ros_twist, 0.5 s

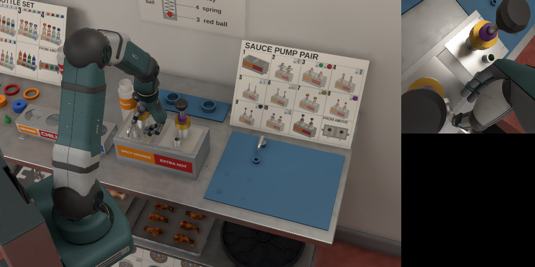R 394 270 166, -39 46 -80, 44 -67 -60, 32, tips 12 19 125, 21 66 125, 4 65 125. Base. Camera -165 -826 1350, 41 57 -71, 80 -60 -3

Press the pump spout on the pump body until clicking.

twist: {linear: {x: -0.005, y: -0.005, z: 0.043}, angular: {x: 0.00, y: 0.00, z: 0.00}}
gripper: {position: 0.007}
thumb: {thumb_x: 0.008, thumb_y: 0.020, thumb_z: -0.007}
index: {index_x: 0.000, index_y: 0.004, index_z: 0.000}
middle: {middle_x: 0.000, middle_y: 0.004, middle_z: 0.000}
cmd_vel: {linear: {x: 0.000, y: 0.000}, angular: {z: 0.000}}
